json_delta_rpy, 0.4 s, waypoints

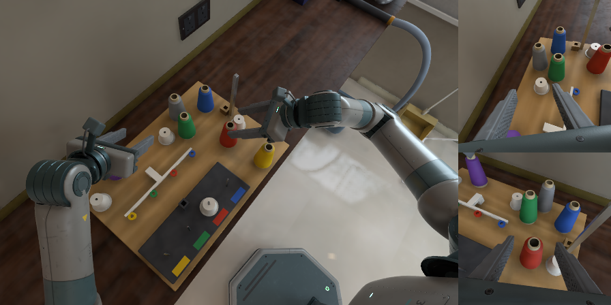R 622 -201 148, 66 28 -70, 38 -92 0, 74. L 760 43 195, 35 -61 -71, -87 -50 0, 64. Base. Camera 408 118 791, 24 -33 -91, -72 -69 6

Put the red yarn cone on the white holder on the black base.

{"right": {"position": {"x": 29.8, "y": 13.5, "z": -65.8}, "rotation": {"roll": -0.6, "pitch": 0.3, "yaw": 0.0}}, "left": {"position": {"x": 0.0, "y": 0.2, "z": -0.1}}, "base": {"forward": -0.1, "left": -0.1, "turn_left": 0.0}}
